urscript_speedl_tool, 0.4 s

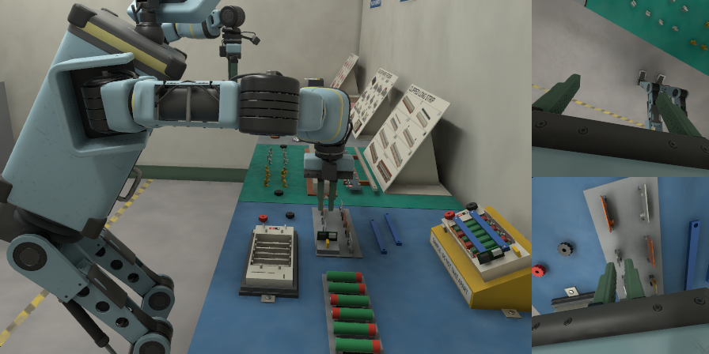R 149 404 987, 0 100 0, 100 0 -6, 14. L -113 186 1604, 0 100 0, 16 0 -99, 110. Base. Camera 1257, 1 32 95, 100 -2 0

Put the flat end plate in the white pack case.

speedl(in_tool([0.008, -0.005, 0.038, 0.00, 0.00, 0.00]), a=5) # right
rq_move(224) # right
speedl(in_tool([0.000, 0.000, 0.000, 0.00, 0.00, 0.00]), a=5) # left
rq_move(0) # left
set_base([0.000, 0.000, 0.000])
